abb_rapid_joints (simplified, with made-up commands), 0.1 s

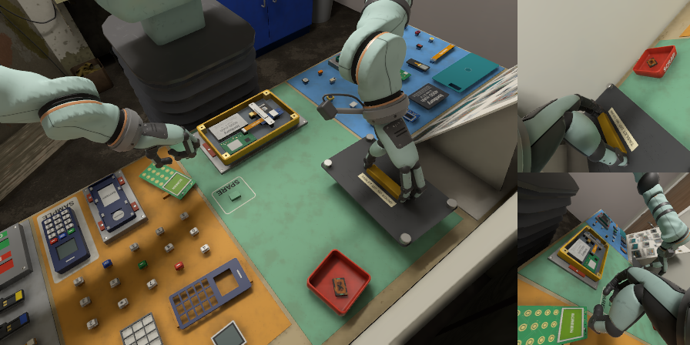R joints 86 82 -105 127 101 -25 -18, 376 -190 70, 0 0 -100, 26 97 0, 11, tips 15 23 90, 14 56 92, 5 36 62. L joints 78 34 -75 76 65 -71 86, 631 75 59, 0 0 -100, -100 4 0, 68, tips 13 1 105, 17 -79 105, 3 -80 105. Torso joints 240. Base. Camera 771 -242 500, -53 28 -80, 57 82 -9
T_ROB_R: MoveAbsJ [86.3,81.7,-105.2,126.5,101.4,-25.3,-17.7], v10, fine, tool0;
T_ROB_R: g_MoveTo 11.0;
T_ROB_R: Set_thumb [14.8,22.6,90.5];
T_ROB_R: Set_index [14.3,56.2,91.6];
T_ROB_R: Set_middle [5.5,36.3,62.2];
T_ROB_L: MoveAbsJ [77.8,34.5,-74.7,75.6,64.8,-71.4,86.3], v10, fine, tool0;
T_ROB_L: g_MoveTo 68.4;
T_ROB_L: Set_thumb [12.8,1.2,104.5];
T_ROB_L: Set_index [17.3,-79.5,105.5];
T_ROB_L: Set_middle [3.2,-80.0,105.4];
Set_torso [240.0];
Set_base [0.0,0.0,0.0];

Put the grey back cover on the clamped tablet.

T_ROB_R: MoveAbsJ [86.3,81.8,-105.2,126.6,101.4,-25.4,-17.6], v10, fine, tool0;
T_ROB_R: g_MoveTo 11.5;
T_ROB_R: Set_thumb [14.8,22.5,90.5];
T_ROB_R: Set_index [14.4,55.8,91.5];
T_ROB_R: Set_middle [5.5,36.6,61.9];
T_ROB_L: MoveAbsJ [77.5,39.0,-76.0,85.5,64.9,-68.7,82.1], v400, fine, tool0;
T_ROB_L: g_MoveTo 53.5;
T_ROB_L: Set_thumb [13.7,-27.1,103.1];
T_ROB_L: Set_index [16.8,-58.9,105.4];
T_ROB_L: Set_middle [3.5,-69.7,105.0];
